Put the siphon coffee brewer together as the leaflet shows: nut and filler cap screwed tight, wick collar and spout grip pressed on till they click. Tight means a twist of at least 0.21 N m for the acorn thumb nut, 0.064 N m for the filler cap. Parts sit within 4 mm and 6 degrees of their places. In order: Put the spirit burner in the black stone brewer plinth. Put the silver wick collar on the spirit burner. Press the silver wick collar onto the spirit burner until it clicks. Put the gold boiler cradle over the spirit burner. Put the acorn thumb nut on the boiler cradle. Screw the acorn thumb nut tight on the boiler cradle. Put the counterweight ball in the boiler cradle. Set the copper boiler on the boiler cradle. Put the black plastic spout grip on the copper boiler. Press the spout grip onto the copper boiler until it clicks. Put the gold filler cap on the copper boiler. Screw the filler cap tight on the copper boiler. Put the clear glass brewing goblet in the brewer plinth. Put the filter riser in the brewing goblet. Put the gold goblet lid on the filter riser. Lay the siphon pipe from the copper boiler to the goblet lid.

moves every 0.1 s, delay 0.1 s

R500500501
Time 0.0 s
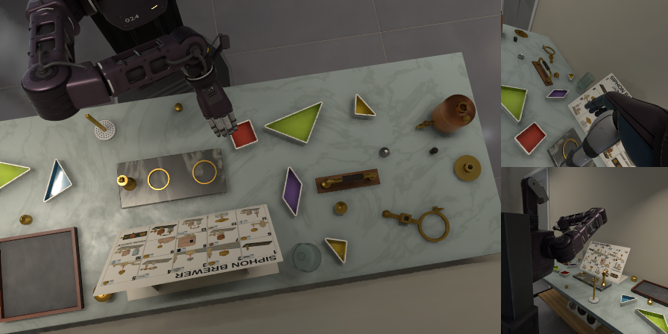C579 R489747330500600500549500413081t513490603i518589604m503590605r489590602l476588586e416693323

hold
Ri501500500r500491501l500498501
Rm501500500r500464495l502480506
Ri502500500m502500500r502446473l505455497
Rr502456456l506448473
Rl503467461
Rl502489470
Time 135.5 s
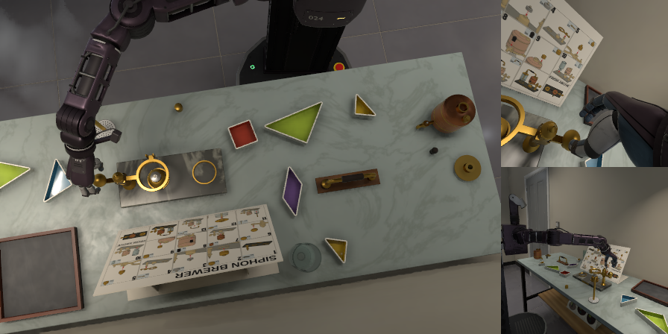C579 R412771294500600499480499402037t513515604i520565605m505565605r492534555l482533550e442724378

R551494489500492500500t500498500e500494500
R555497490500491500500e501493499
R557499492500491500500
R556502494500491500500
R556503496501490499500
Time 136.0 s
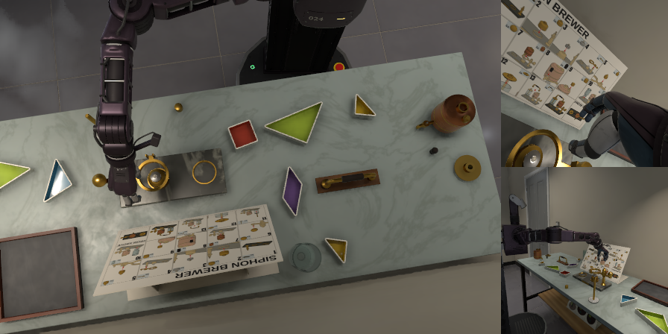C579 R439769288500600499494499400039t513514604i520565605m505565605r492534556l483533550e442721379

R556503499501490499500
R556504501500490500500e504495492
R556505504500491500500
R556505506500491499500
R555506509500490499500
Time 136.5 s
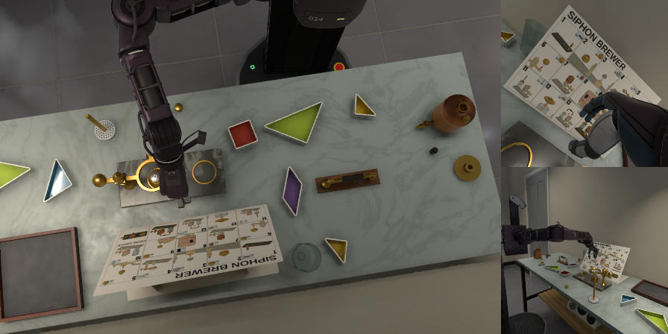C579 R468771288500600500512500401039t513514604i520565605m505565605r492534556l483533550e444719375

R554507511500490500500
R553507514500490500500e507495488
R553507517500490500500
R553507520500490499500
R552508521500491499500
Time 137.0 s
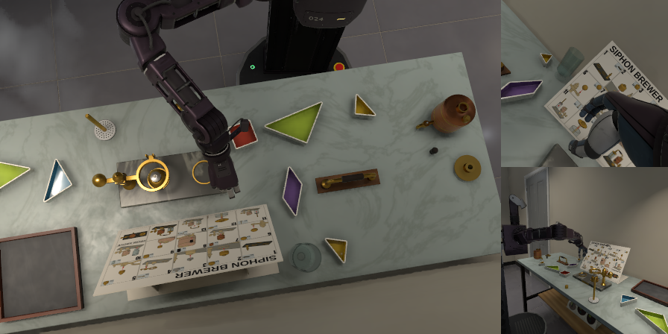C579 R495775295499600500529500404039t513514604i520565605m505565605r492534556l483533550e447717369

R551508523500491500500
R549509525501491500500e511498483
R548509527501491500500e514497481
R546509528500491500500e514500481
R541509528500492499500e515502482
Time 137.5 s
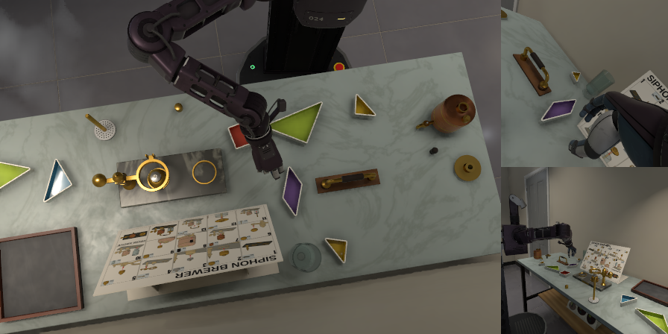C579 R521779308499600500544500410039t513514604i520565605m505565605r492534556l483533550e453716360

R536508525500493499500e514504483
R527507520500495500500
R518506514500496500500
R509503507
hold
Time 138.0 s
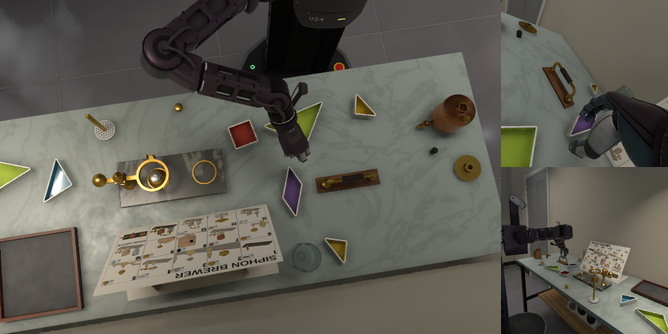C579 R535783318500600500553500415039t513514604i520565605m505565605r492534556l483533550e460718352

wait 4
R500500500
hold
hold
R501500501
hold
B500501500
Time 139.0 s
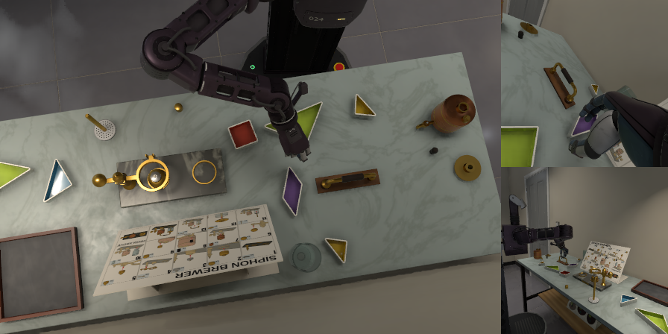C579 R535783318500600500553500415039t513514604i520565605m505565605r492534556l483533550e460719352

B497509500
B491522500
B484537500
R506498503500500501500 B480546500
B479549500
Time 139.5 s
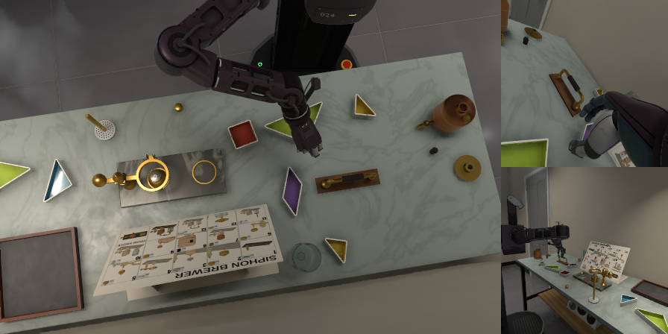C579 R546784322500600500553500415039t513514604i520565605m505565605r492534556l483533550e469718355

B481544500
B485535500
B492520500
hold
hold
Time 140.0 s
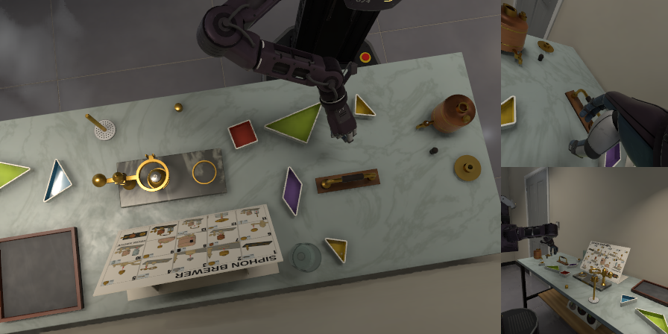C579 R565783330499600500553500415039t513514604i520565605m505565605r492534556l483533550e488719364

hold
hold
hold
R512498503500498500500
R521498504500495500500
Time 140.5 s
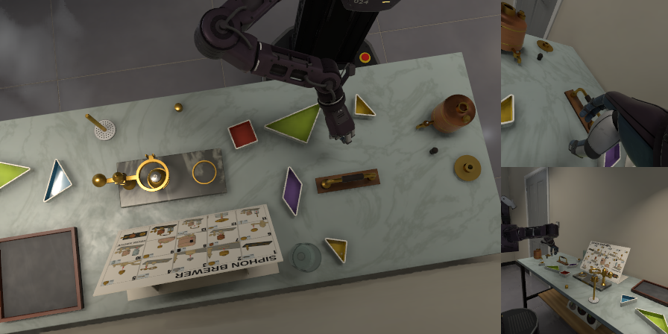C579 R564783329500600500553500415039t513514604i520565605m505565605r492534556l483533550e488718363

R534497506500491500500
R545496508500488500500
R552495510500486500500e540492474
R555494511500485500500e545491475
R555494511500485500500e546494478
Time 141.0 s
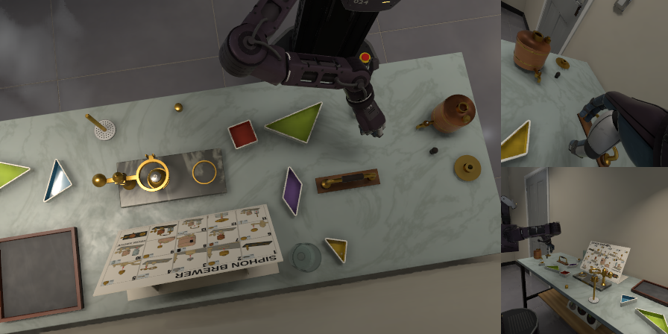C579 R585781333500600500569501427039t513514604i520565605m505565605r492534556l483533550e502716353

R555495511500486500500e547496481
R555495510500486499500e548496485
R555495510499485499500e549495489
R556495511499485499500
R556495511500485500500
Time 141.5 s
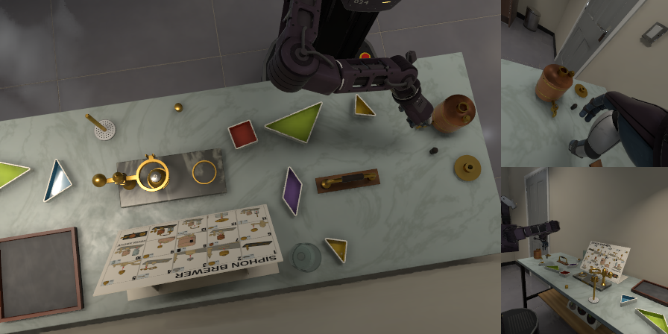C579 R613779338499600500585501448039t513514604i520565605m505565605r492534556l483533550e528713344

R555495511500486500500
R554496510500486499500
R551497510499487499500e541514500
R543498508499488499500e534522500
R533500506500491499500e524525500
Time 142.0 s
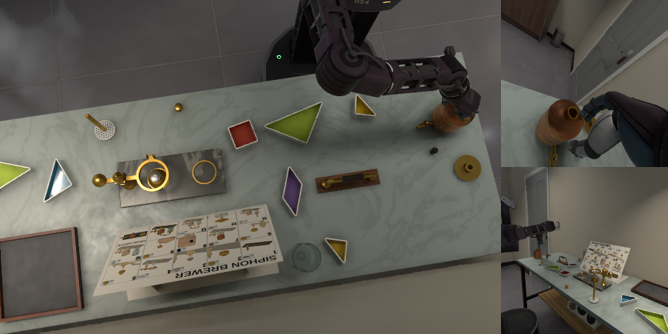C579 R641777343499600500596501471039t513514604i520565605m505565605r492534556l483533550e552715342

R522501504500494499500e516524500
R510501502
R503501501
hold
hold
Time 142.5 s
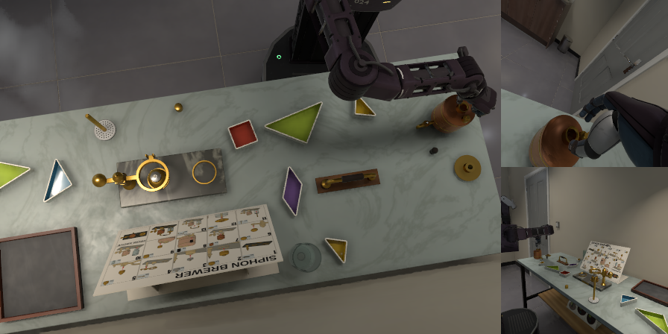C579 R649778345500600500598500478039t513514604i520565605m505565605r492534556l483533550e560723342

hold
hold
hold
R499499501
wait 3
R499506500e500510499
R499513500500500501500e497523498
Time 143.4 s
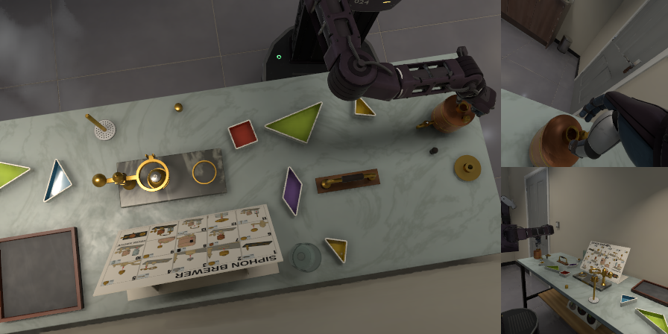C579 R649777345500600500597500478039t513514604i520565605m505565605r492534556l483533550e560723342

R499518500
R500519500e498526500
R500513501e498519500
R500505501e498509500
hold
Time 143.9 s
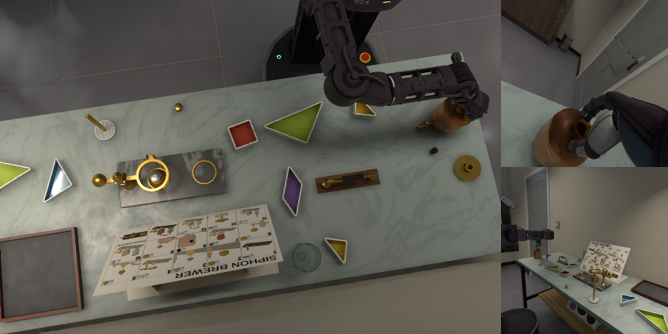C579 R648785344499600500597501478039t513514604i520565605m505565605r492534556l483533550e559735342

Rt500506500i500494500m500494500
Rt500512500i500488500m500488500
Ri500488500m500488500
Rt500502500i500499500m500499500
Rt501510497i499497499m500497498r500500498l500500499
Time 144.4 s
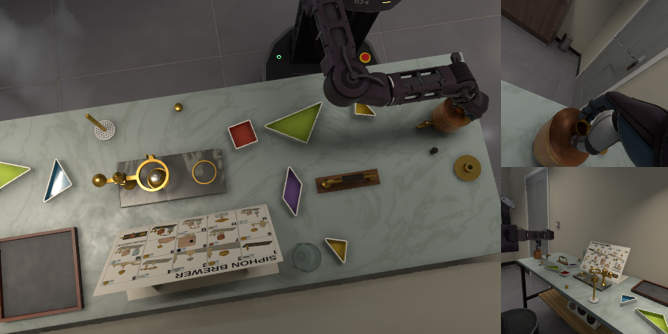C579 R648785344499600500597501478023t513521605i520557606m505557606r492534556l483533550e559735342

Rt502522492i499492496m499492495l500500498
Rt503527489i498487495m499488494r500500497
R501497501t502525490l500500498
R501492501t502523492i498487497m500487496r500500498l500500498e498503500
R501485501t501519494i499489498m500489497r500500498
R500480501t501522492i499488497m500488496r500500498l500500498
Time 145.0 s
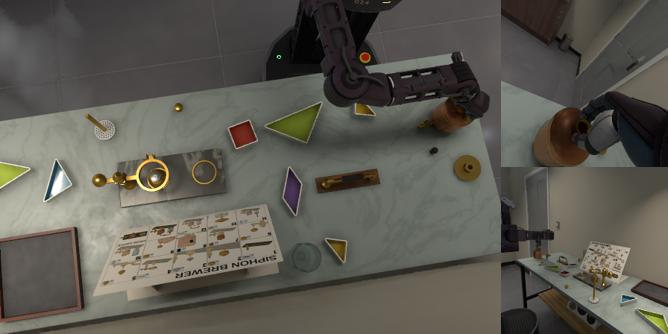C579 R648784344499600500597501478021t513523604i519556605m505557605r492534552l482533547e559735342

R500476501t502525490i499487495m500487494r500500498
R500476501t502527489i498486495m500486494r500500498l500501498
R500484501r500500498
Ri498487496m499486494r500501498l500501498
hold
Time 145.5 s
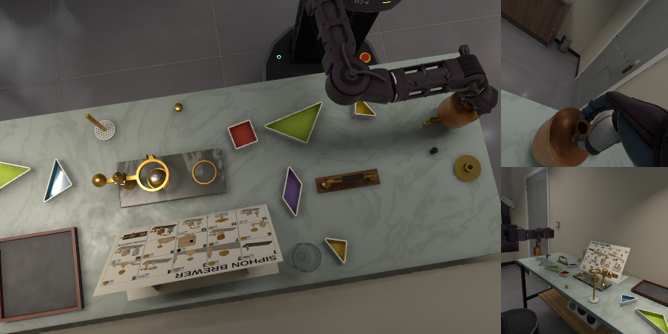C579 R648775344499600500597501478020t513523604i519555605m506556605r492534549l482534544e559731342

hold
R491497498500502500500
R480496493500505500500r500501499l500501499
R466494488500508500500
R456493485500511500500
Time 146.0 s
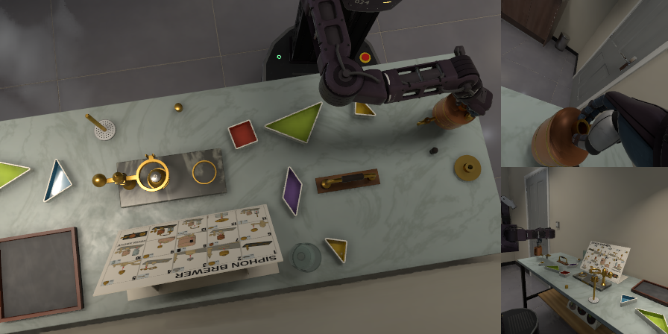C579 R643774342499600500596501473020t513523604i520556605m506556605r492535548l482535543e555730341

R450492482500513500500e451493498
R448492482500514500500e450492502
R447492483500514500500e451494505
R447492483500513501500e451495509
R447490483500513501500e451491512
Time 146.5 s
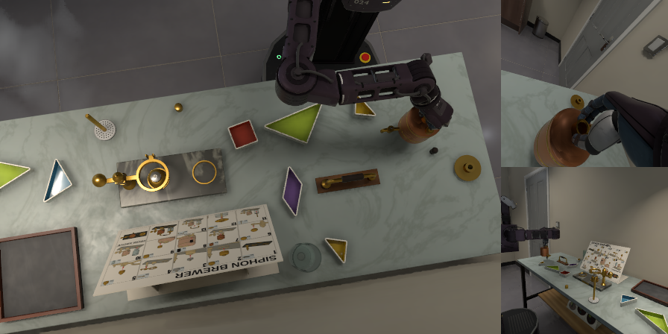C579 R616771333500600500587500451020t512523604i520555605m506556605r492535547l482535542e530728341

R446492484501514501500
R446490484500514500500
R446492485500514501500
R447492485500514501500
R447492485500514501500e461495525
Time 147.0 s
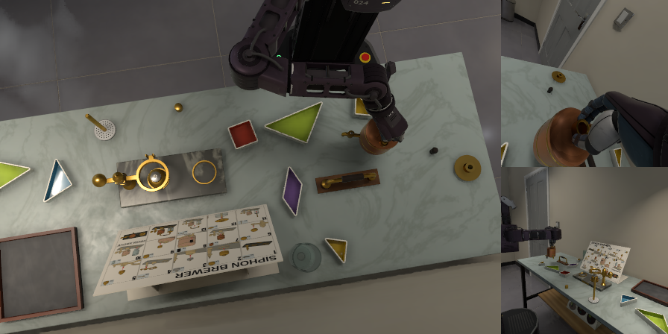C579 R587767324500600500572500431020t512523604i520555605m506556605r492535547l482535542e506726350

R447492486500514501500e463494527
R446491487500514500500
R446491487500514500500
R445491487500514501500
R446491488500514501500
